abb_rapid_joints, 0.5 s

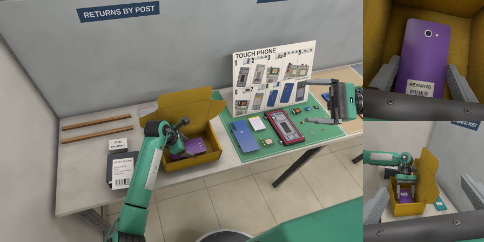R joints -2 32 17 131 -73 68 -69, 445 -228 1159, 36 93 -7, 85 -30 43, 110. L joints 22 23 -27 96 -119 86 -58, 550 114 847, 0 -58 -82, -100 -1 0, 72. Torso joints 721. Base. Camera 133 290 1642, 56 -19 -81, -27 -96 4
T_ROB_R: MoveAbsJ [-1.7,32.4,17.2,130.8,-73.1,68.0,-69.0], vmax, fine, tool0;
T_ROB_R: g_MoveTo 110.0;
T_ROB_L: MoveAbsJ [21.7,23.1,-27.3,96.2,-118.9,86.4,-58.1], vmax, fine, tool0;
T_ROB_L: g_MoveTo 71.6;
Set_torso [720.8];
Set_base [0.0,0.0,0.0];

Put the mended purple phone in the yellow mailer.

T_ROB_R: MoveAbsJ [-1.6,32.4,17.1,130.7,-73.1,68.0,-69.0], vmax, fine, tool0;
T_ROB_L: MoveAbsJ [21.3,22.9,-27.7,94.8,-119.1,85.2,-59.3], vmax, fine, tool0;
T_ROB_L: g_MoveTo 68.1;
Set_base [0.0,0.1,0.0];
